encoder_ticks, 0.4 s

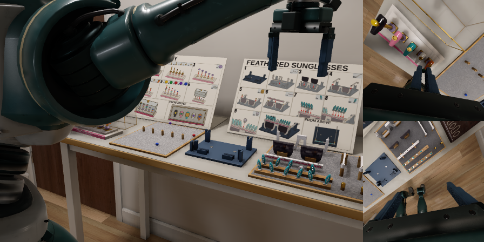R joints 125 44 -110 86 -66 97 -141, 489 -257 297, 0 0 -100, 0 -100 0, 110. L joints 92 94 -98 127 -93 85 -97, 312 392 94, 0 0 -100, 76 -65 1, 10. Torso joints 334. Base. Camera -120 -647 376, 58 76 -28, 79 -61 1
3473,2546,793,3025,1301,3151,444,110,3095,3114,937,3490,986,3018,940,10,334,0,0,2048

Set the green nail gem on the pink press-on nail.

3474,2545,794,3022,1302,3153,443,110,3162,3219,930,3394,1006,3077,730,0,333,0,0,2048
